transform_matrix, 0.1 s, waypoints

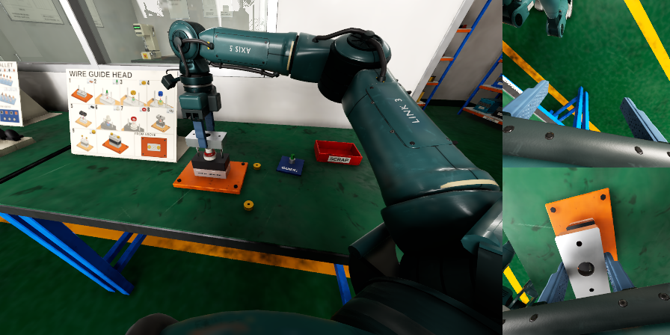R 526 -129 135, 0 0 -100, 80 -59 0, 52. L 264 388 240, 0 0 -100, 0 100 0, 110. Base. Head -28 37. Camera 106 -41 344, 70 -37 -60, -47 -88 0
right matrix: 0.594 0.805 0.001 0.526 0.805 -0.594 0.000 -0.129 0.000 0.001 -1.000 0.135; gripper: 0.052
left matrix: -1.000 0.001 0.001 0.264 0.001 1.000 0.002 0.388 -0.001 0.002 -1.000 0.240; gripper: 0.110
base: 0.000 0.000 0.000
head: -0.488 0.646

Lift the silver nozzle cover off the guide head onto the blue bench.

right matrix: 0.594 0.804 -0.010 0.550 0.804 -0.594 0.007 -0.186 -0.001 -0.012 -1.000 0.145; gripper: 0.042
left matrix: -1.000 0.001 0.001 0.264 0.001 1.000 0.001 0.387 -0.001 0.001 -1.000 0.240
head: -0.485 0.645
